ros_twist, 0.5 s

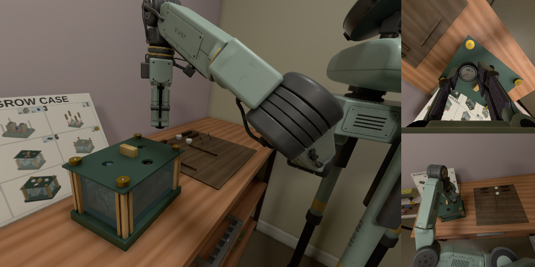R 648 152 253, 0 -1 -100, -51 86 -1, 37. Base. Camera 401 586 395, 27 -90 -34, -94 -32 11

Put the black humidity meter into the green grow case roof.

twist: {linear: {x: -0.024, y: 0.130, z: -0.080}, angular: {x: 0.00, y: 0.00, z: -0.50}}
gripper: {position: 0.028}
cmd_vel: {linear: {x: 0.000, y: 0.000}, angular: {z: 0.000}}
